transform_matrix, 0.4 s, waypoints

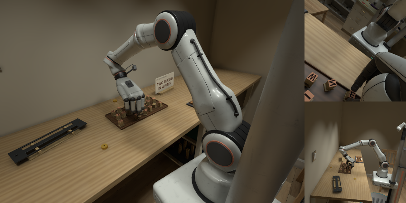R 530 56 842, 0 0 -100, -99 -15 0, 5, tips 21 47 177, 22 86 179, 9 62 105, -14 57 94, -30 55 84. Base. Camera -101 355 1264, 75 -48 -46, -54 -84 -2
matrix: 0.153 -0.988 0.003 0.530 -0.988 -0.153 -0.001 0.056 0.001 -0.003 -1.000 0.842; gripper: 0.005; thumb: 0.021 0.047 0.177; index: 0.022 0.086 0.179; middle: 0.009 0.062 0.105; ring: -0.014 0.057 0.094; little: -0.030 0.055 0.084
base: 0.000 0.000 0.000

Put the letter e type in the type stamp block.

matrix: 0.153 -0.988 0.004 0.530 -0.988 -0.153 -0.001 0.056 0.002 -0.004 -1.000 0.836; gripper: 0.000; thumb: 0.023 0.057 0.174; index: 0.024 0.073 0.175; middle: 0.009 0.062 0.100; ring: -0.014 0.057 0.089; little: -0.029 0.056 0.080
